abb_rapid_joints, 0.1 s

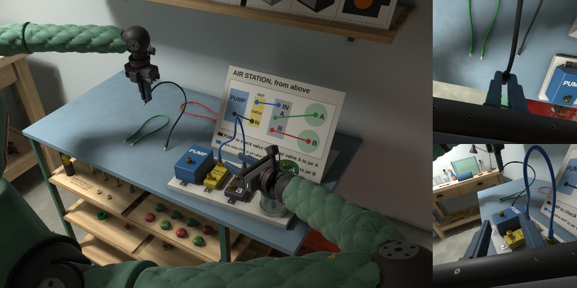R joints -53 122 36 123 39 34 -133, 654 -145 177, 13 98 -12, 99 -13 0, 46. L joints 120 55 -111 112 -74 87 61, 711 289 213, 1 0 -100, 14 -99 0, 11. Torso joints 531. Base. Camera -58 -732 941, 59 54 -60, 65 -76 -5
T_ROB_R: MoveAbsJ [-53.3,122.0,35.9,123.0,38.7,33.6,-133.1], vmax, fine, tool0;
T_ROB_R: g_MoveTo 45.6;
T_ROB_L: MoveAbsJ [119.8,55.1,-111.1,111.5,-74.1,87.2,61.0], vmax, fine, tool0;
T_ROB_L: g_MoveTo 10.6;
Set_torso [531.1];
Set_base [0.0,0.0,0.0];

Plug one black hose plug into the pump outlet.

T_ROB_L: MoveAbsJ [121.9,56.1,-109.1,113.5,-77.6,85.6,54.8], vmax, fine, tool0;
T_ROB_L: g_MoveTo 0.3;
Set_base [-0.1,0.0,0.0];
